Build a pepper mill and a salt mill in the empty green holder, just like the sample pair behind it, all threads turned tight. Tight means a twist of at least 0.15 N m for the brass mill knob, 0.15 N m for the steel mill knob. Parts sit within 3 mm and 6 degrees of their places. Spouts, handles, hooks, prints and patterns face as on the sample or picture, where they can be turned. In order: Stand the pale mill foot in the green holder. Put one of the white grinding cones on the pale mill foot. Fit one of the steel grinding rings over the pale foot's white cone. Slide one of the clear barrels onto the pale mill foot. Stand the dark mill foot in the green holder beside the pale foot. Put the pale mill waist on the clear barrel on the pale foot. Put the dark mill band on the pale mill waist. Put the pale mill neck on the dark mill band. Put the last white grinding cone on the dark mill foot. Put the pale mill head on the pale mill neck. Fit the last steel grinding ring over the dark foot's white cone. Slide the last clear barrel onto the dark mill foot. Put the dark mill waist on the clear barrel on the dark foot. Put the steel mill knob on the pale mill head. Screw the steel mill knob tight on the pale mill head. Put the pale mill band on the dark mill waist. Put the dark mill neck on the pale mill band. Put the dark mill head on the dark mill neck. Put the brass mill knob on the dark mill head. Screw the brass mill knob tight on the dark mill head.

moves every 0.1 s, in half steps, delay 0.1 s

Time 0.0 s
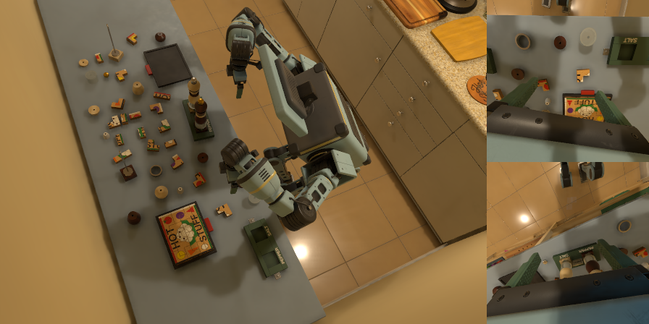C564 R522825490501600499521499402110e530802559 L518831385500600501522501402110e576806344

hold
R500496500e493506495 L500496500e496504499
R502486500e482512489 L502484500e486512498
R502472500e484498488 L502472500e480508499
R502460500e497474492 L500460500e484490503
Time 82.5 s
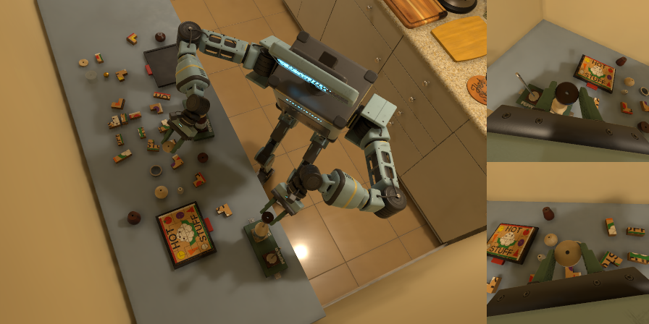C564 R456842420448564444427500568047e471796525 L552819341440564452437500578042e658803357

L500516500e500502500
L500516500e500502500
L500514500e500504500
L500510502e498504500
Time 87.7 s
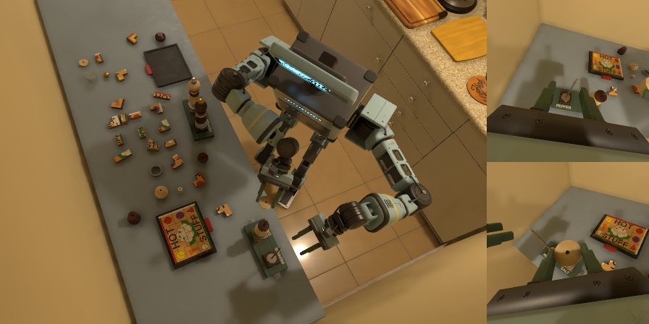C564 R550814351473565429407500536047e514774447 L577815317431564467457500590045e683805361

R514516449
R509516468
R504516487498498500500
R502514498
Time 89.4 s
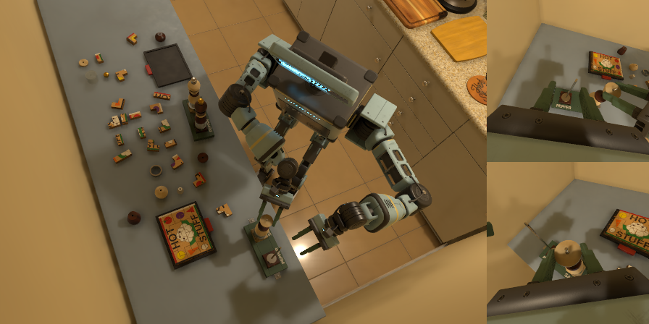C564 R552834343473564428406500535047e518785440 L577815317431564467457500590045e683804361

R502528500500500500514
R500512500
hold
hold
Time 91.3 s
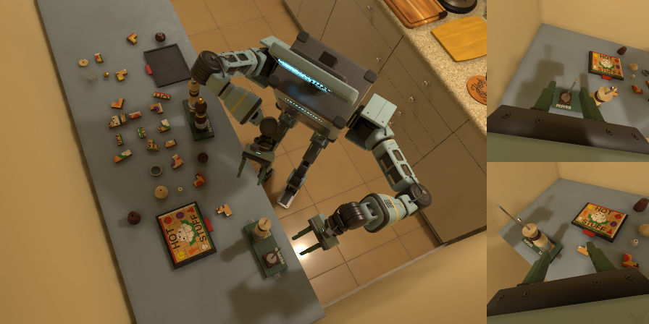C564 R532824387473564428406500535070e487772476 L577815317431564467457500591045e683804361

R462494551e471504559
R480498524
hold
hold
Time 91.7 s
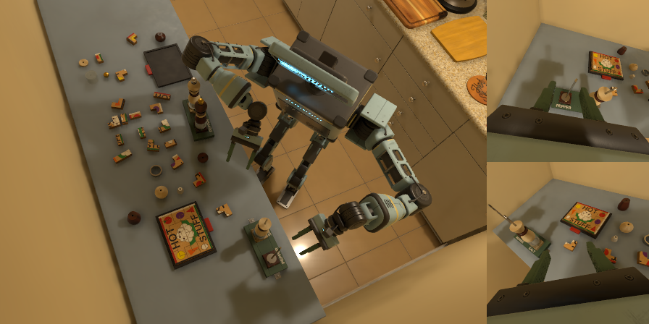C564 R525823396473564428406500535070e482773485 L577815317431564467457500590045e683804361

hold
hold
B500496494
B501489485
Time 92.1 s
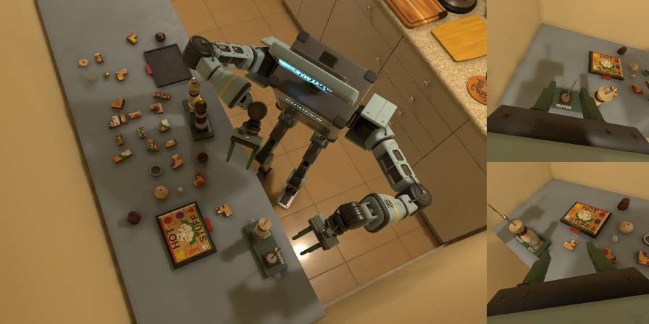C564 R525823396473564428406500535070e482773486 L577815317431564467458500591045e682804361

B502482475
R494502503500500498500 B502476467
B502471461
B503468457
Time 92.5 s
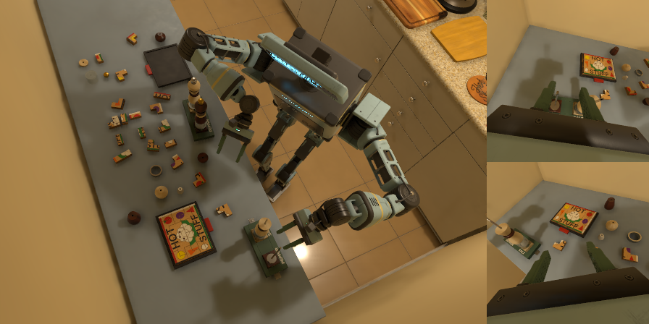C564 R510823408467564431410500543070e474773503 L556815325428564473465500594045e661804360

B503467456
B502468457
B502472461
B502477468
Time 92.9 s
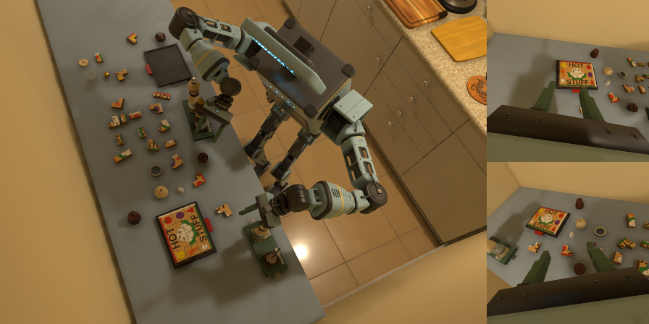C564 R488823430459564435416501554070e465773528 L522815342425564483478500598045e632804362

B501483476
B501490486
hold
hold
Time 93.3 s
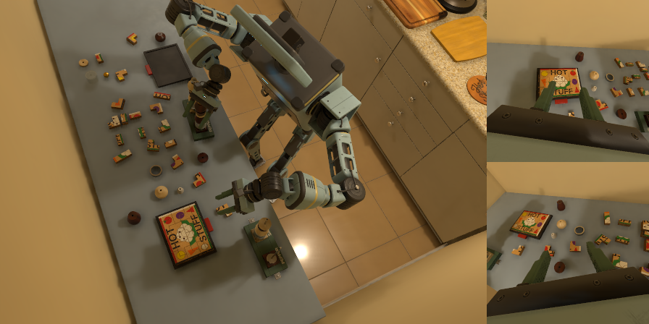C564 R479823442455564438419501559070e463773538 L507815351425564487484501599045e621804364

hold
hold
hold
R498500502
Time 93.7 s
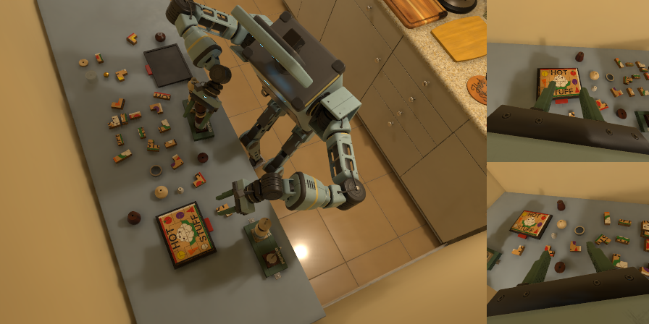C564 R480823441455564438419500559070e463773537 L508815350424564487484500599045e622804364

hold
hold
hold
R480500515500504500500 L492512511
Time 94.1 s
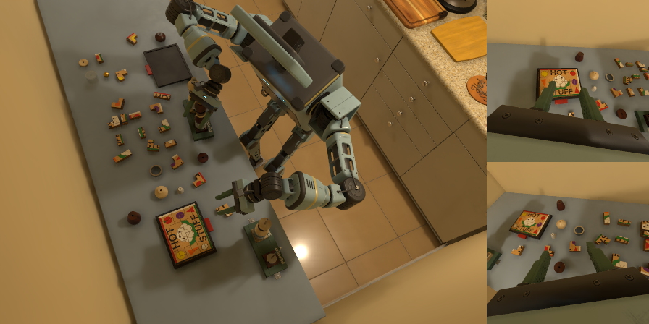C564 R480823441455564438419500559070e463773538 L508815350424564487484500599045e622804364

R457502531500508500500 L482528523
R428504552500512500500e489520571 L464550542
R407504566500516500500e493522590 L451568559
R397506576500518500500e498532596 L445580570
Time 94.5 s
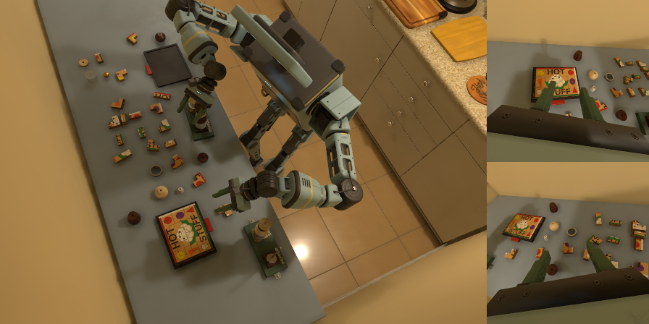C564 R468824449450564441424500565070e461777552 L503823357424564487484500599045e617807364

R393508578500520500500e501540593 L441586573
R395516576500520500500e504542586 L439586573
R395526576500520500500e508542576 L439588575
R397536576500520500500e510546571 L441588575
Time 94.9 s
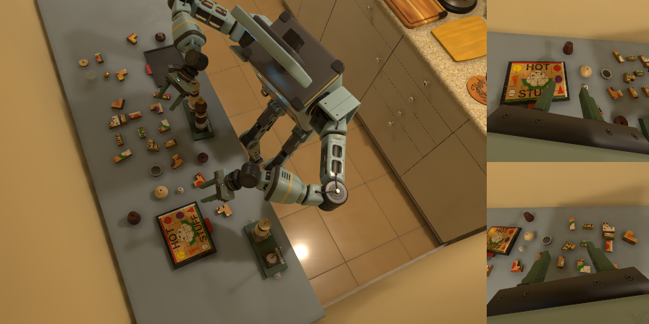C564 R445827466443564449434500575070e462786571 L490842373424564487484500599045e604815365

R399538575500518500500e512546563 L445582570
R401540573500518500500e515536552 L455564556
R401540573500520500500 L468548540
R399540575500520502500 L482528523
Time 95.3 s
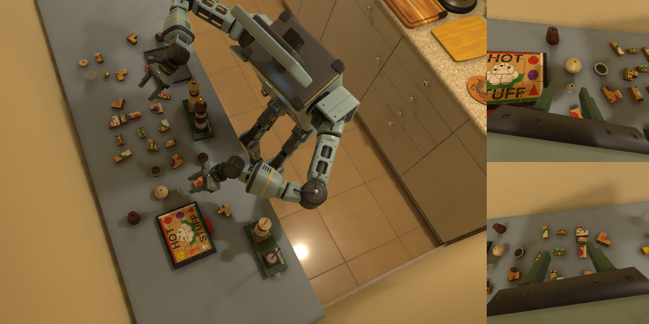C564 R423835483436564458445501584070e465795583 L478858387425564487484500599045e591824369

R401540575500520502500 L490514512
R401540575500520500500
R401538573500518500500e506514511
R401538573500518500500e500508502
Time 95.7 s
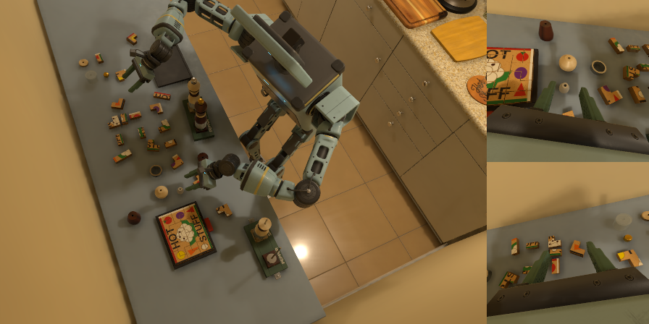C564 R401844499431564468459501591070e467801588 L476861389424564487484501599045e590825370

R401538573500520500500e497506496
R401540575500520502500e492506489
R403540575500520502500
R408536568500518500500
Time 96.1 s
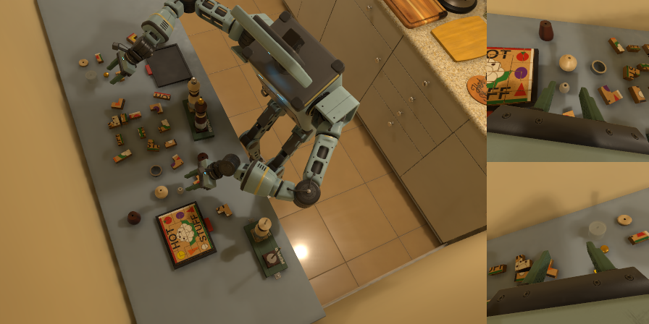C564 R379853516426564479472500596070e465802586 L476861389424564487484501599045e590825370

R420532558500516500500
R444520540500512500500
R467510522
R484504511500502502500
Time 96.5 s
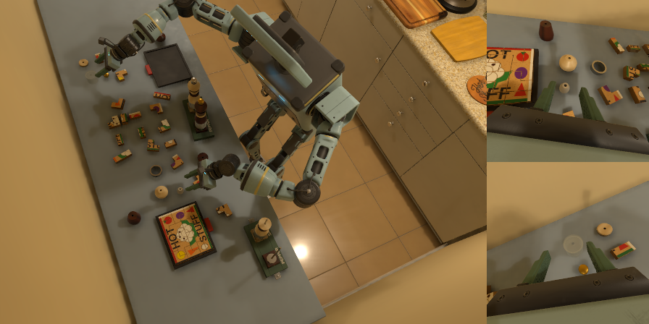C564 R363859527425565486482500598070e463804581 L476861389424564487484501599045e590825370

R491504508500502502500
R494502503500502500500
hold
hold
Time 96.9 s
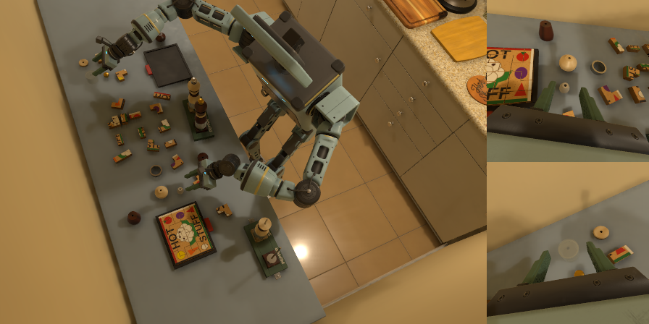C564 R361860529424564487483500599070e462804580 L476861389424564487484501599045e590825370

hold
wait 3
R489518498 L488518498
R479540493 L475538494
R468560491 L466558491502498500500
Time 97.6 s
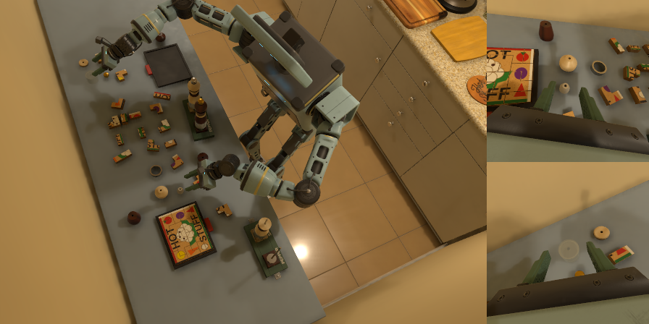C564 R360863528424564487483500599070e461806577 L475864389424564487484500599045e588827371

R466564491 L462562492
R477554494 L473554496e478522516
R488538498 L488538498
R496518501 L496518499
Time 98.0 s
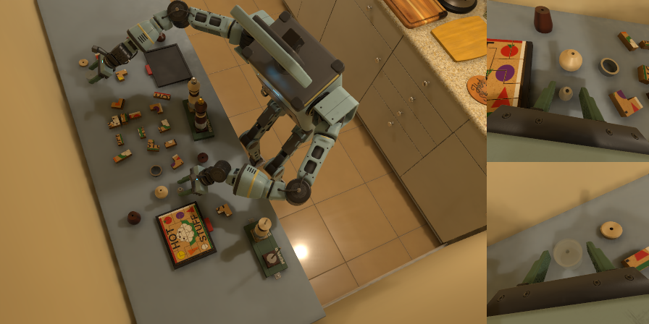C564 R354875527425564488484500599070e458811568 L468876387425565487483500599045e583832375

R498504500
R500500500 L500498500
R500502500500500500476 L500500500500500500476
hold
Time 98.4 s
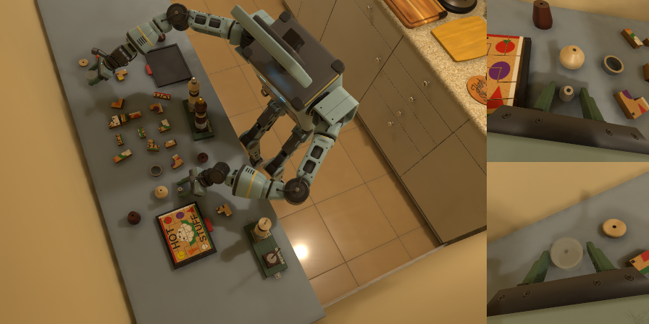C564 R354877527424564487484500599069e457811568 L468877387425564487483500599045e583833375

hold
hold
hold
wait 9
R504478499 L504476497
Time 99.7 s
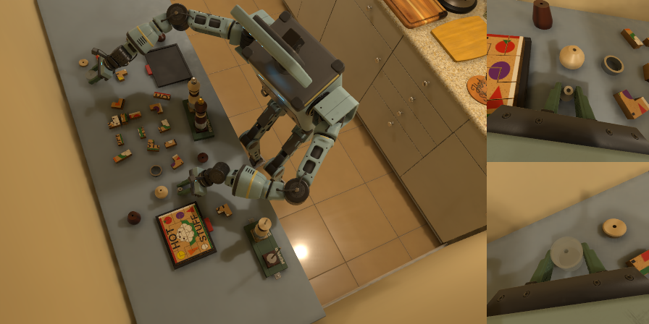C564 R354877527424564487484500599051e457811568 L468877387425564487483500599025e583833375

R509456494 L511452494500502500500
R529448481 L533440480500506500500
R551454465 L558444468500510500500
R571450450 L576436455500512500500e585450462
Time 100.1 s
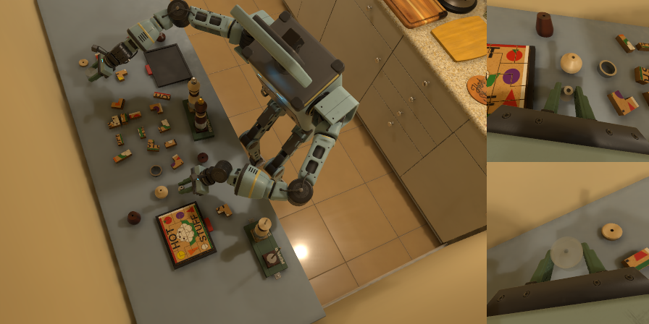C564 R358868524424564487484500599051e459807574 L473867384424564489486500599025e591826370

R585446439 L587430449500514500500e598444466
R591444436 L593426448502516500500
R593444436 L595426448502516500500
R593446436e502478500 L592428446500516498500e558480495
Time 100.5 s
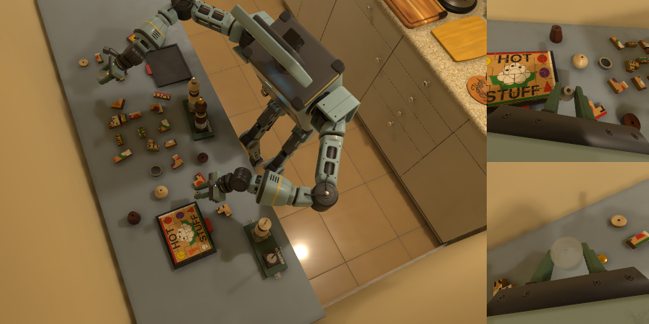C564 R376856511424564487483500599051e462803579 L492852374423564497496500600025e613816364

R591446436e498472490 L591428447500516500500e593468499
R591446436500502498500e494474479 L595428448500516502500
R593444436e493470471 L596424446500516502500
R593444434 L594428446500516500500
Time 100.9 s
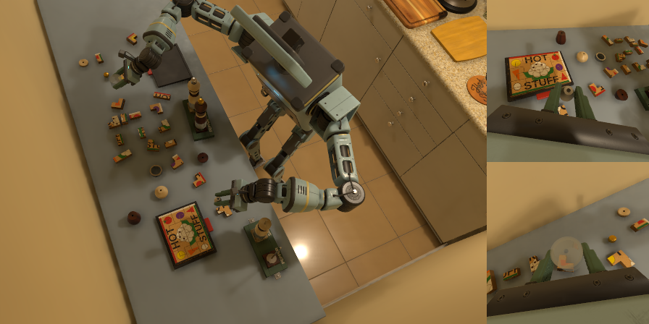C564 R396844497424564488484500599051e461797576 L512836362423564506508500600025e632810365

R593448434 L594432444500516498500
R592446432 L596434444500516500500
R593446434e492458437 L600442443500516500500
R593444436e497450430 L603452438500516500500
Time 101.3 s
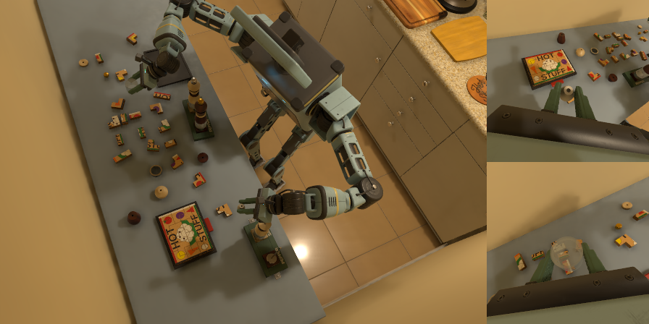C564 R416832483424564488484500599051e459790565 L533821351425564515520500598025e645808368

R593444436e500450427 L605460438500516500500
R591448436e503456422 L604478440500516500500
R585448439e510454423 L596488444500514500500
R571456450e514458435 L576498455500510498500
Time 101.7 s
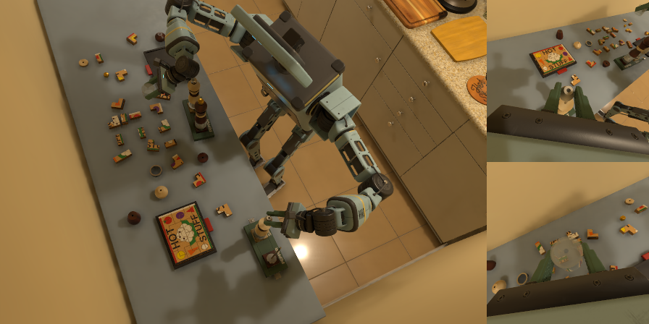C564 R436820469425565488484500599051e460779548 L557814338427564524531500595025e651806371

R553468463 L548502472500506498500
R529482479 L520502489
R514490488 L506500497
R509494492
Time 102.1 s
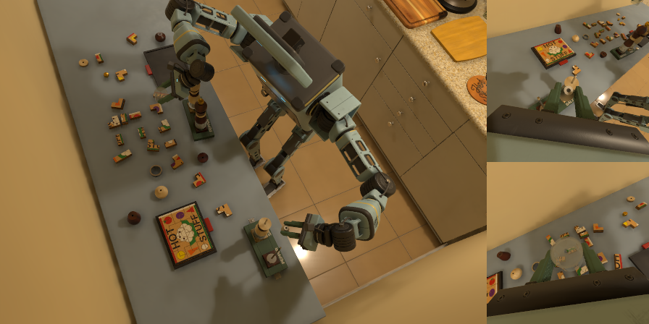C564 R446813462425565488484500599051e462775541 L566814332428564527535500594025e652806371

R509494494 L498500500500500500500
hold
hold
L500500500
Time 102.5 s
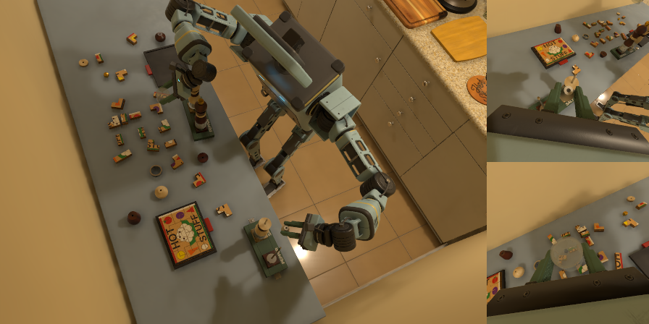C564 R448812461425565488484500599051e462774540 L566814332428564527535500594025e652806371

hold
hold
L497506480
L492510461
L487514447
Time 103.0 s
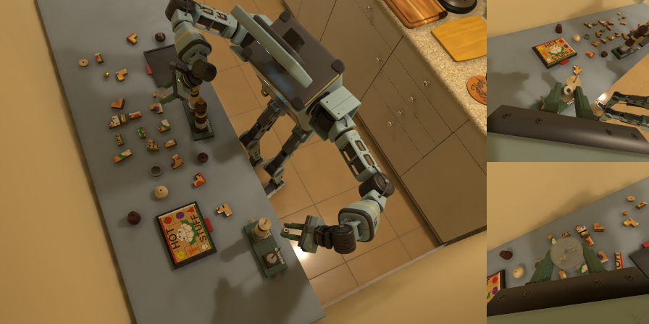C564 R448812461425565488484500599051e462774540 L565815328428564527535500594025e649807370

L489514443
L491516457
L494516475
L498516488
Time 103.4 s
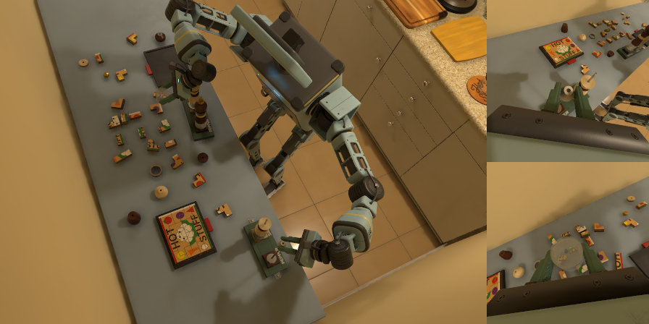C564 R448813461425565488484500599051e462774540 L563818319428564528535499594025e640807367

L501514496
L500514500
L500514502
L500516500
